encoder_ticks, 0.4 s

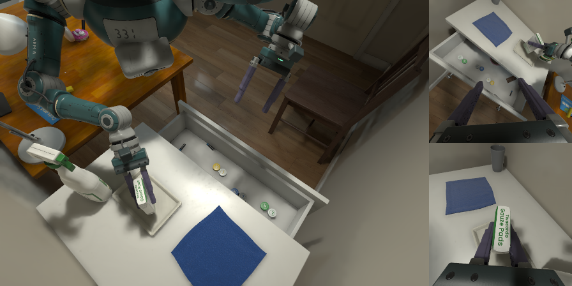R joints 54 18 -75 90 -164 65 60, 481 -9 86, 71 19 -68, 26 -97 0, 26. L joints -14 55 47 127 -86 99 20, 277 298 217, 42 -42 -80, -11 -90 42, 80. Torso joints 620. Camera 661 144 668, -51 7 -86, 10 99 2
2658,2249,1200,3076,184,2791,2731,26,1887,2677,2577,3488,1069,3170,2275,80,620

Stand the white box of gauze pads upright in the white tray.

2675,2247,1141,3046,178,2756,2785,24,1886,2675,2577,3489,1067,3169,2273,80,621
